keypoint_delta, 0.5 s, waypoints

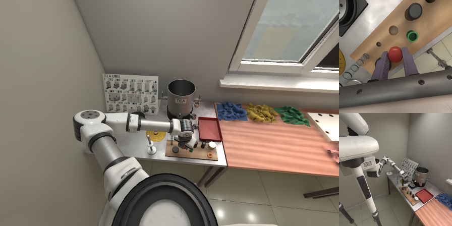R 88 672 338, 8 99 12, 83 0 -56, 27. Base. Camera 746, 0 74 67, 100 0 0

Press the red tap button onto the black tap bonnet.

R485389613514501486475501523
